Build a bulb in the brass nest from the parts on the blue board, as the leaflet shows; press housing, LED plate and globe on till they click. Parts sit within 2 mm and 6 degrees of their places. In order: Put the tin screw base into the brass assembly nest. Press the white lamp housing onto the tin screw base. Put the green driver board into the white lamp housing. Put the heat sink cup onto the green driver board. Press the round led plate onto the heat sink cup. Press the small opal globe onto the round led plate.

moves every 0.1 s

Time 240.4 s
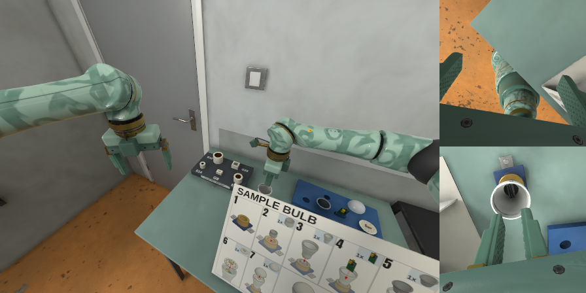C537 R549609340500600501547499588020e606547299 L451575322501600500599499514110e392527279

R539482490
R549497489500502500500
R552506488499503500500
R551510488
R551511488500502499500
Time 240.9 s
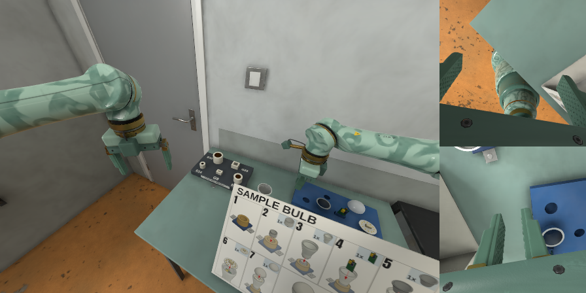C537 R576609333500600500550500587020e623545282 L451575322501600500599499514110e392527279

R551511487500503499500
R551511487
R551510488500502500500
R550510488500503500500
R550511488
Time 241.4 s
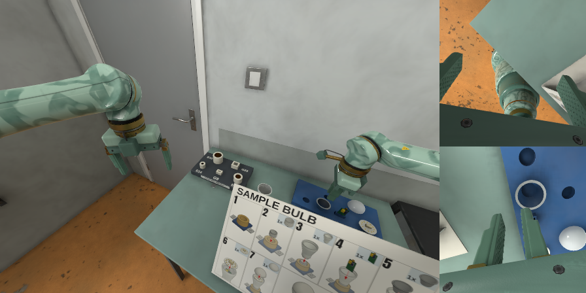C537 R601615327500600500554500584020e633545264 L451575322501600500599499513110e392527279

R548510489500502500500
R539507491
R527505494500501499500
R513503497500501499500
R503500499
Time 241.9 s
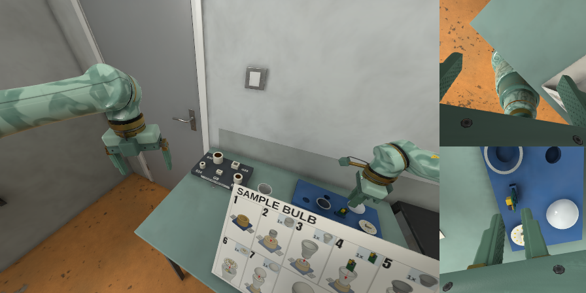C537 R619619322500600500556500583020e636544255 L451575322501600500599499514110e392527279

hold
hold
hold
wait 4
R501508501
R502517501
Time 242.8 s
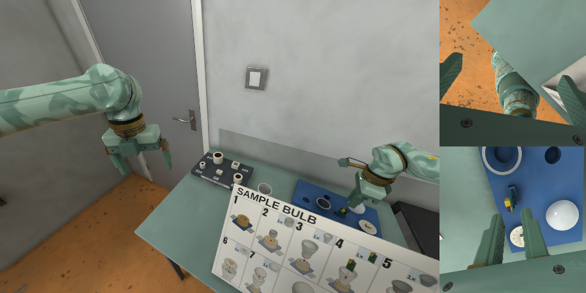C537 R620621323500600500556500583020e635544256 L451575322501600500599499513110e392527280

R502523500
R501524500
R500515500
R499505499
R500501499
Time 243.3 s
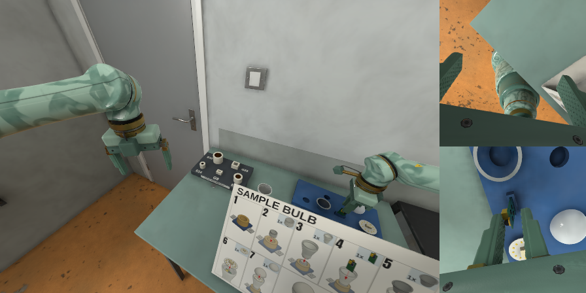C537 R620629323500600500556500583020e635546258 L451575322501600500599500514110e392527279

hold
hold
R500500500500500500480
hold
R500499499
hold
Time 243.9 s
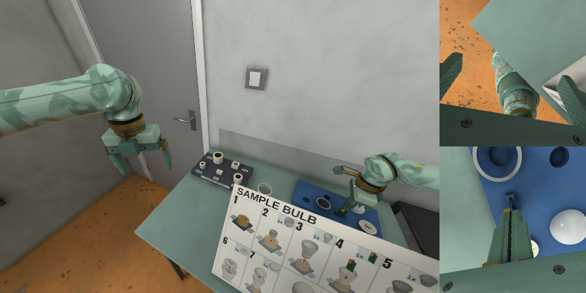C537 R620630323500600500556500583001e635546258 L451575322501600500599500514110e392527279

R500497500
R500484500
R500469499
R498457499
R494452501
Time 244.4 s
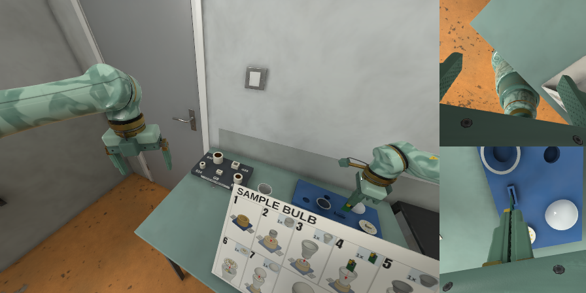C537 R620617323500600500556500583001e636544255 L451575322501600500599500514110e392527280

R478460505500499500500
R462472508500498500500
R453484510499498500500
R449493511499498500500e490499531
R447496511500497500500e487497533
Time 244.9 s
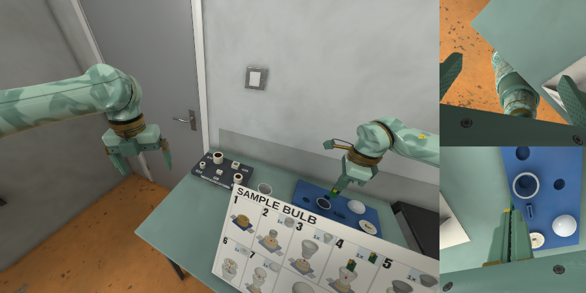C537 R599604328500600500554500584001e633543264 L451575322500600500599500514110e392527279

R448496511500497500500
R448497510
R448497511500498501500
R448497511500497501500
R448497511500497500500
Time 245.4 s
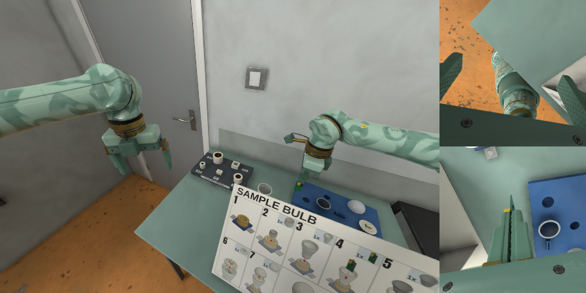C537 R570602334500600500549500587001e621543284 L451575322500600500599500514110e392527279

R448497511500498500500
R450499510501498501500
R460507508501498501500
R473513506
R487511502
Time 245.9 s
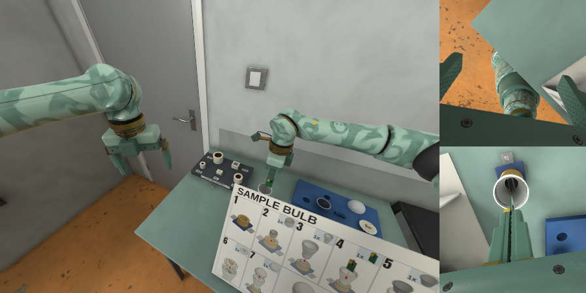C537 R547605340500600500547500589001e606545299 L451575322501600500599500514110e392527279

R497505500
hold
hold
hold
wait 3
R501500499
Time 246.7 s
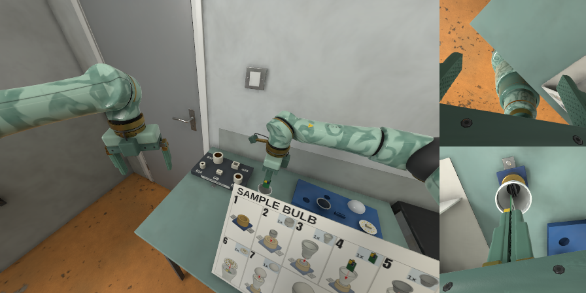C537 R546606340500600500546500589001e605546299 L451575322501600500599499514110e392527279

hold
hold
hold
R500509500500499500500
R500519500
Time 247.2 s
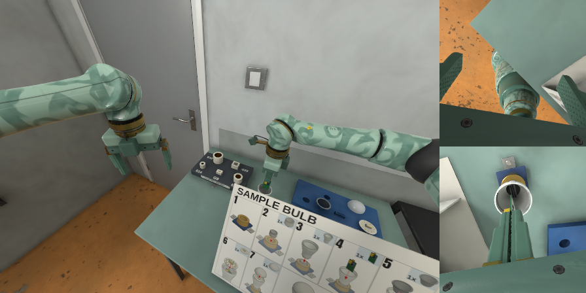C537 R546610340500600500546500589001e606547299 L451575322501600500599499514110e392527280

R500524500
R500524500
R499519500500500500500
R499513500
R500510499
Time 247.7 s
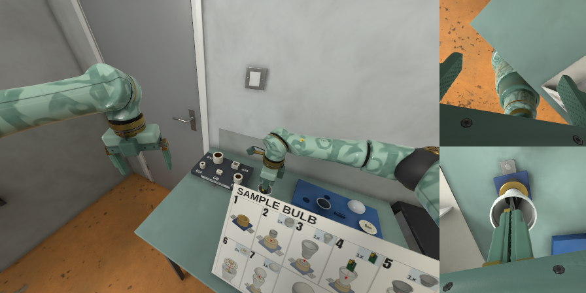C537 R546620340500600500546500589001e604553299 L451575322501600500599499514110e392527279

R501509499
R501508500
R500507500
R500504500
R500501499
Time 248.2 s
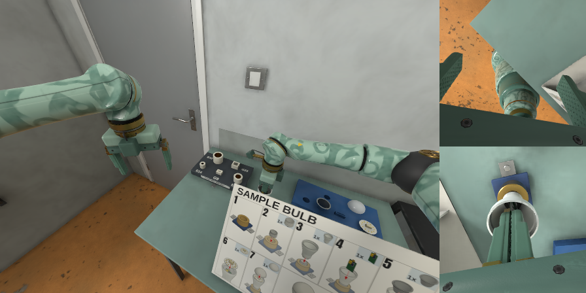C537 R546624340500600500546500589001e604555299 L451575322501600500599499514110e392527279

hold
hold
R500499500500500500511
hold
hold
hold
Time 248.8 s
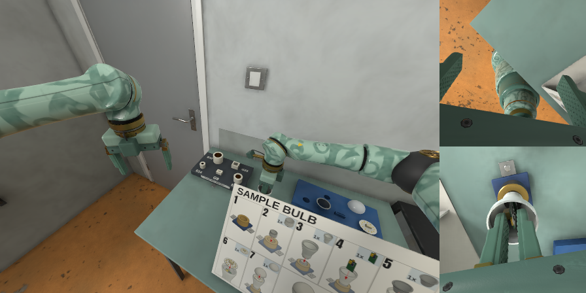C537 R546624340500600500546500589012e604555299 L451575322501600500599499514110e392527279

R500498500
R500492500
R500482499
R501467499
R506458499
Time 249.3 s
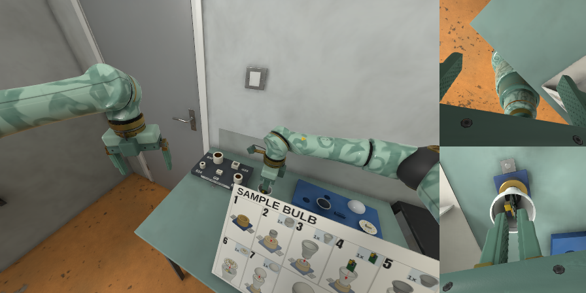C537 R546616340500600500546500589012e605551299 L451575322501600500599500514110e392527279

R523470496
R541489494
R550505493
R551514493
R549517494
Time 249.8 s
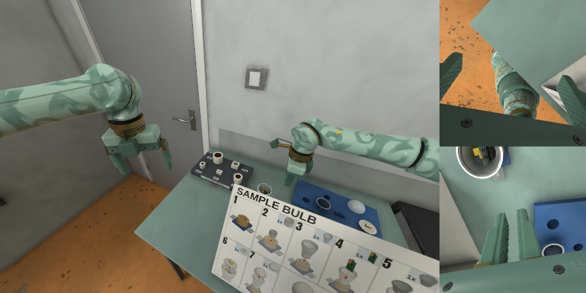C537 R567611337500600500546500589012e618547287 L451575322501600500599499513110e391527279

R549518494
R550518493
R549518493
R549518494
R547517494
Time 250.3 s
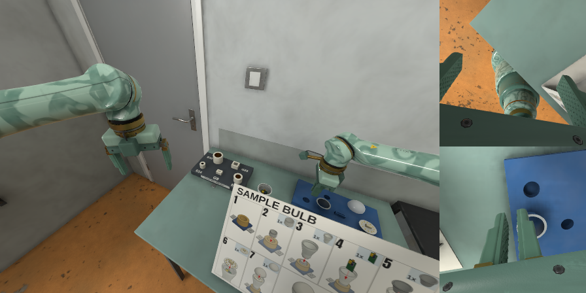C537 R595621333500600500545500589012e628548273 L451575322501600500599499514110e392527280

R537513495
R526508497
R513504498
hold
hold
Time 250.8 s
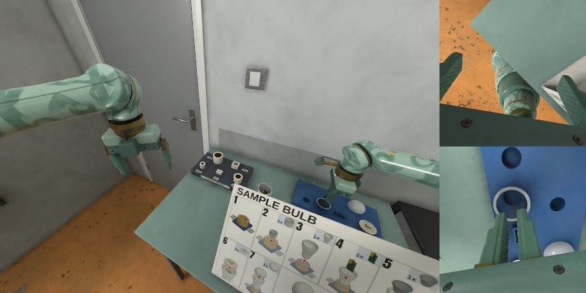C537 R607625332500600500545500589012e631548268 L451575322501600500599499514110e392527279

hold
hold
R500508499
R499517499501500500500
R499522499
R499521500
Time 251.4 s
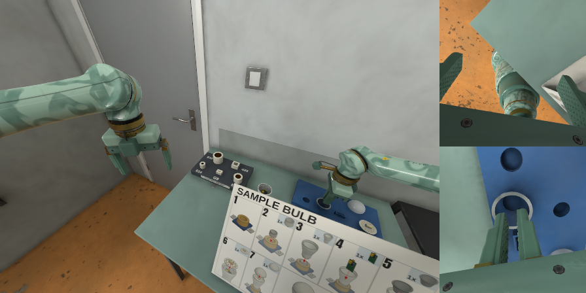C537 R607632332500600500546500589012e630550269 L451575322501600500599500513110e392527279

R500514500
R500505499500500500509
hold
R500500500
R500500500
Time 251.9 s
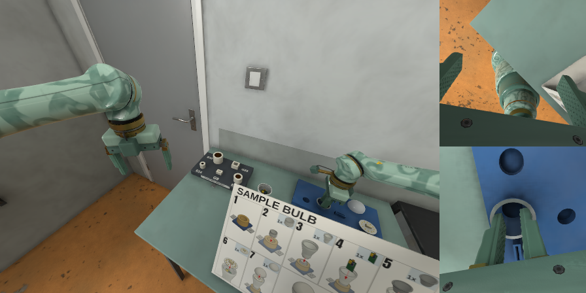C537 R607636332500600500545500589018e630551270 L451575322501600500599500514110e392527279

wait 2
R500499500
R500493500
R499484500
R494471500
R487462500
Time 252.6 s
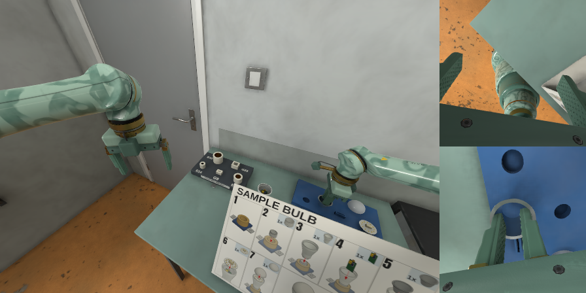C537 R605629332500600500546500589018e630549269 L451575322501600500599500514110e392527279

R472465503e497491508
R458474505e491494519
R451480506
R450483506
R450484506
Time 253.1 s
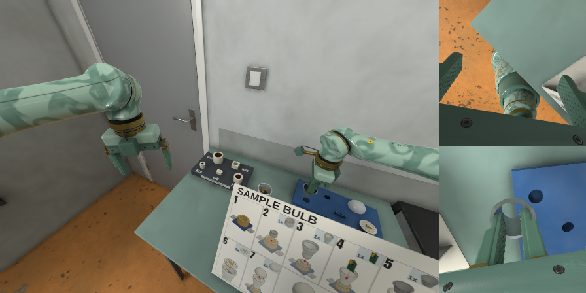C537 R584614335500600500546499589018e626546278 L451574322500600500599500514110e392527279

R450484506
R449484506
R449485506
R449489506
R452496505
